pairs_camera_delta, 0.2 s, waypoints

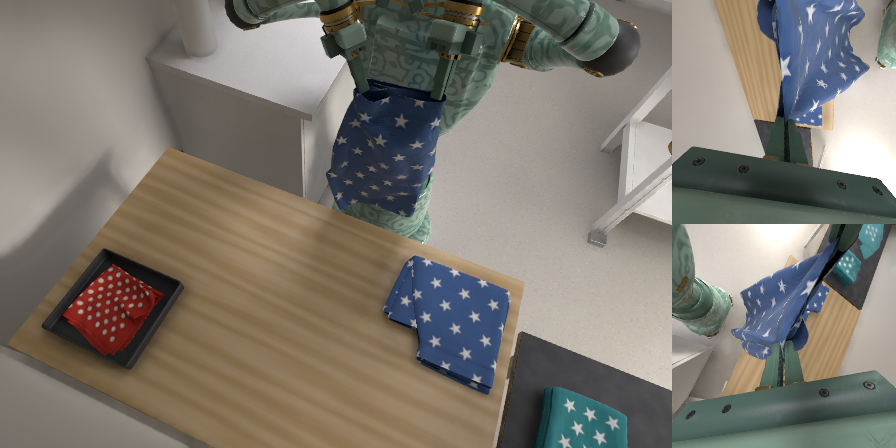R 52 -280 845, 34 72 61, 28 54 -79, 4. L 195 -249 795, -17 84 51, 65 -30 70, 3. Base. Camera 1090, 5 -50 -86

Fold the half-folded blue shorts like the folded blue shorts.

R: position x=-1 y=-1 z=+0 rotation rx=+0.0 ry=-0.2 rz=-0.1 grip=-4 | L: position x=+0 y=-1 z=+0 rotation rx=-0.1 ry=+0.0 rz=-0.1 grip=+2 | base forward=+0 left=+0 turn_left=+0.0
